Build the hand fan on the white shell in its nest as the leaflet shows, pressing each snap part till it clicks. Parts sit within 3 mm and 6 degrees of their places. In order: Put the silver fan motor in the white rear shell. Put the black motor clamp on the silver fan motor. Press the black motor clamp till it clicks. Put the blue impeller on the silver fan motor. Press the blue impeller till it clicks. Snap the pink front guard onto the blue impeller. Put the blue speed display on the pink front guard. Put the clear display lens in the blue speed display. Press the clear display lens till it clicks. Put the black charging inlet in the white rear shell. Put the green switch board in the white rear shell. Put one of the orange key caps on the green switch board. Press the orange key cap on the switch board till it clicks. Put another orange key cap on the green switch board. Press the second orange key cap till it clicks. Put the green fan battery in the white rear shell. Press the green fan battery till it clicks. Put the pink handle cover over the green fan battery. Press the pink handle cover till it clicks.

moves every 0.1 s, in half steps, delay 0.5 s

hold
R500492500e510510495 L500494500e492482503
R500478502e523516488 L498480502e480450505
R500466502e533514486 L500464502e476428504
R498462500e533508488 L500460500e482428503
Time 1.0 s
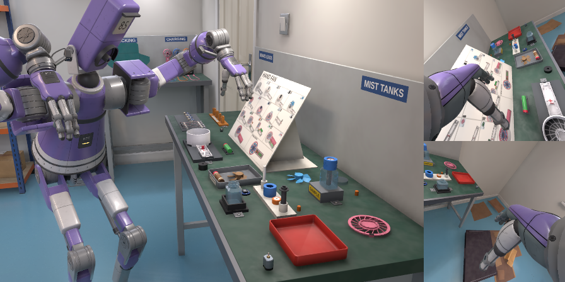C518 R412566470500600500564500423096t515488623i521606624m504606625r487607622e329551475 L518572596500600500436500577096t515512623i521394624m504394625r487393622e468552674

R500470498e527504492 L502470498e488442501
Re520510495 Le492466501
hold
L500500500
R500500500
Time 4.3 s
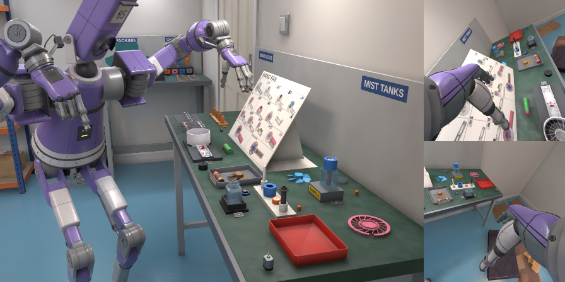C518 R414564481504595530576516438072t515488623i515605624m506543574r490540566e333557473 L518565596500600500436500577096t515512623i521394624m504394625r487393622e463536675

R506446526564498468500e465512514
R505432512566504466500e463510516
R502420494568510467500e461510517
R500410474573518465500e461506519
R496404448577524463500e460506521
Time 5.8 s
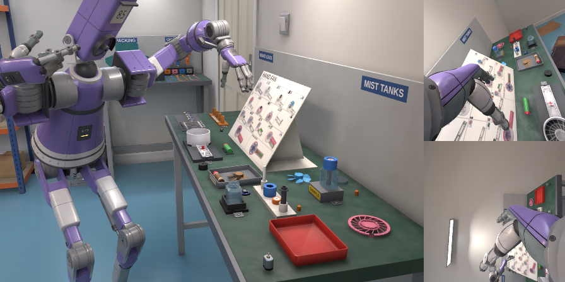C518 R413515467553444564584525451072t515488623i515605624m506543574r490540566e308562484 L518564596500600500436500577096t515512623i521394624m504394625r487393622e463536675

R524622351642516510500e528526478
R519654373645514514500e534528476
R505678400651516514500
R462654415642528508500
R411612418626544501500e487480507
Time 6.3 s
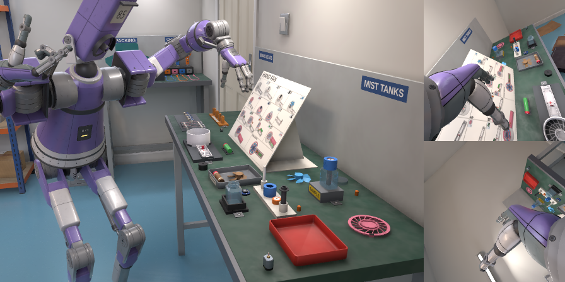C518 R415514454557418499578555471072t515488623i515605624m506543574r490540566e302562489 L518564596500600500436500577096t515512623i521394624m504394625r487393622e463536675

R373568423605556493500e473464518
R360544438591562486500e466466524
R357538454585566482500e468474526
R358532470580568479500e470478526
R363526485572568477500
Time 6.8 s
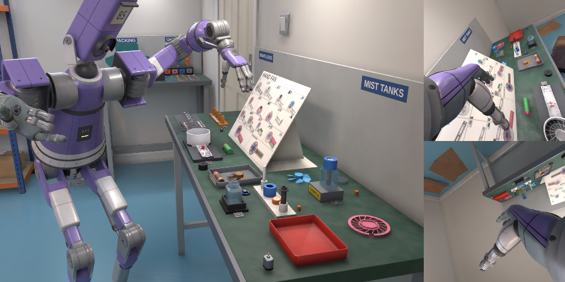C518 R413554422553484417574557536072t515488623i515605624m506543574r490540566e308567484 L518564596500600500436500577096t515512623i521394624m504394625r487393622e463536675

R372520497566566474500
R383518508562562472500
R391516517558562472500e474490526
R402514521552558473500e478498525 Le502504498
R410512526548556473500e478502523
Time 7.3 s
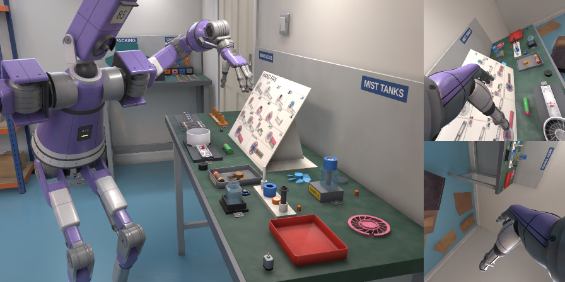C518 R375568409506551414596519518072t515488623i515605624m506543574r490540566e300560490 L518564596500600500436500577096t515512623i521394624m504394625r487393622e463536675

R420508527544550475500
R432510527540544479500
R442508526533540480500
R450506525529536482500e487504515
R458504521525530484500
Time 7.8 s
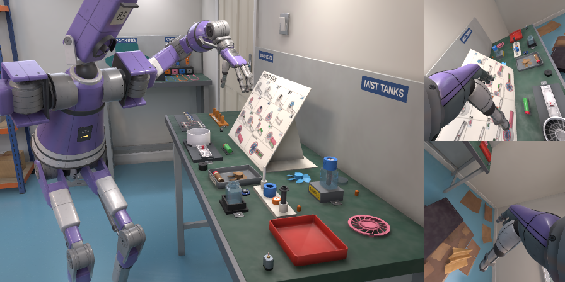C518 R346574414486588455595498469072t515488623i515605624m506543574r490540566e293556498 L518564596500600500436500577096t515512623i521394624m504394625r487393622e463537675

R469502518521524487500
R477504514517518491500
R483502511511514493500 L500500500
R489500507506508496500
R496500504504504498500
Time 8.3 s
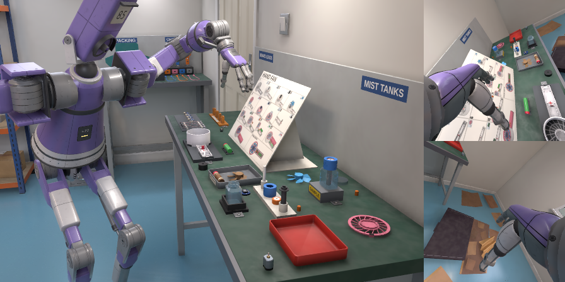C518 R331576422494599488576497436072t515488623i515605624m506543574r490540566e288556504 L518564596500600500436500577096t515512623i521394624m504394625r487393622e463536675

R500500500
R500500498500500500500
R500500500
hold
L498502500500502500500
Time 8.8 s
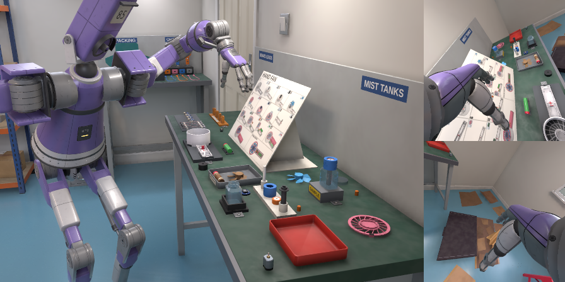C518 R326576425500600500567500426072t515488623i515605624m506543574r490540566e287556506 L518564596500600500436500577096t515512623i521394624m504394625r487393622e463536675

L490506499500510500500
L478512497500520500500
L470520496500534500500
L466526496500544500500
L466528494500548500500
L470528494500548500500
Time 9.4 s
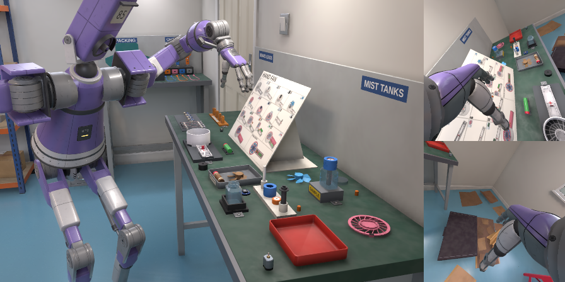C518 R326577425500600500567500426072t515488623i515605624m506543574r490540566e287556506 L518565596500600500437500577096t515512623i521394624m504394625r487393622e463536675

L476528496500542502500
L484528499500536502500
L490524499500526500500
L494518500500518500500
hold
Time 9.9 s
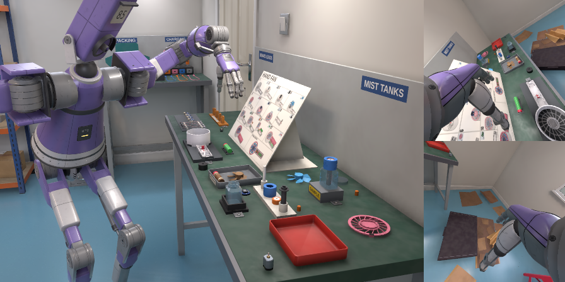C518 R326577425500600500567500426072t515488623i515605624m506543574r490540566e287556506 L511570595501600500463500593096t515512623i521394624m504394625r487393622e463542677

L500504500
hold
hold
hold
B500499502
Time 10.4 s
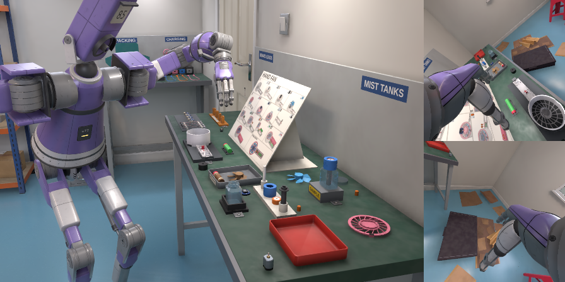C518 R326577425500600500567500426072t515488623i515605624m506543574r490540566e287556506 L507576595500600500491500600096t515512623i521394624m504394625r487393622e465546676

B501498508
B503496517
B505493527
B506491536
B508489545
B509487553
B511485560
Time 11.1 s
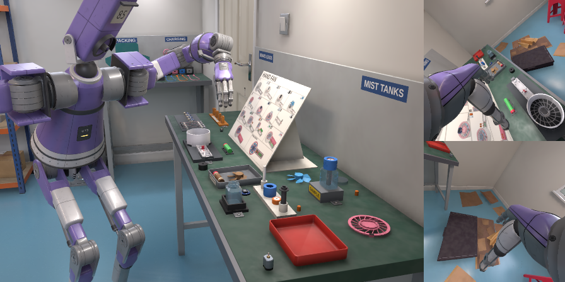C518 R328576424500600500568500427072t515488623i515605624m506543574r490540566e287556505 L506577596500600500490500600096t515512623i521394624m504394625r487393622e464546677

B512483568
B513482574
B514481579
B515480581
B516479585
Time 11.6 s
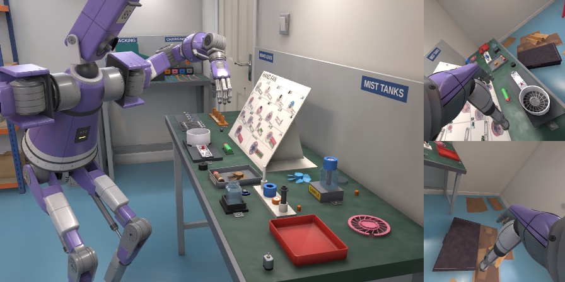C518 R353576413500600500578500438072t515488623i515605624m506543574r490540566e299556488 L504577609500600500475500597096t515512623i521394624m504394625r487393622e451546682

B516479587
B516479586
B516479586
B515480584
B515480583
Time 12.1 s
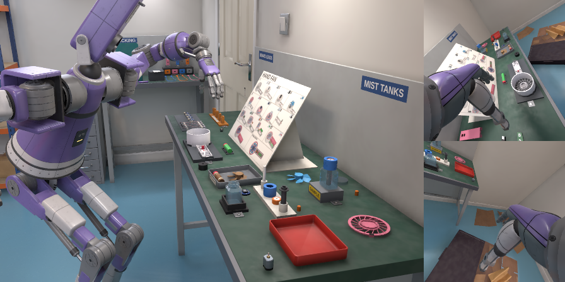C518 R401576402500600500592500461072t515488623i515605624m506543574r490540566e328556461 L493577632500600499450501587096t515512623i521394624m504394625r487393622e424546688

B514481578
B514481575
B512483569
B511485563
B510487556
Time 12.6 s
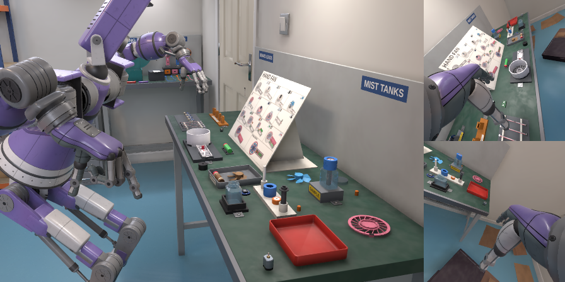C518 R457577405500600500600500491072t515488623i515605624m506543574r490540566e370556439 L475576652500600500426500567096t515512623i521394624m504394625r487393622e392546685

B509488548
B506490538
B505492530
B503495522
B502497512
